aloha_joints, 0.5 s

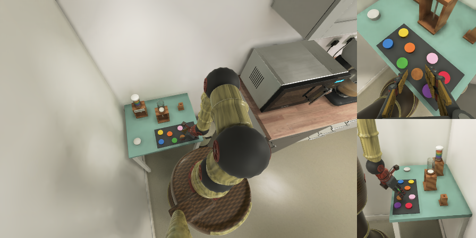R joints 29 3 86 90 119 26 0, 376 -74 62, 37 22 -90, 52 -85 0, 53. Torso joints 412. Camera 31 158 1085, 41 -23 -88, -49 -87 0
[0.514, 0.056, 1.509, 1.579, 2.083, 0.447, -0.003, 0.40, 0.412]

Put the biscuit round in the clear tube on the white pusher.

[0.521, 0.196, 1.447, 1.561, 2.173, 0.477, -0.113, 0.27, 0.412]
